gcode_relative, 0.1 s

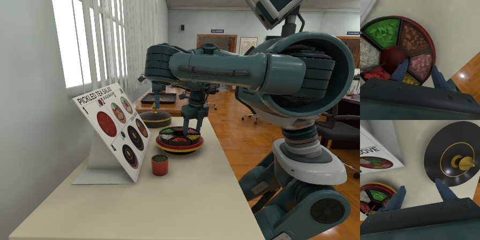R 538 -244 143, -1 1 -100, 31 -95 -1, 76. L 329 -94 70, 13 -15 -98, -73 -68 1, 57. Base. Camera 218 682 359, 20 -94 -29, -98 -21 1

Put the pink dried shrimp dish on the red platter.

T2 G91 G1 X0.0 Y0.0 Z0.0 A0.0 B0.0 C0.0 S72.4
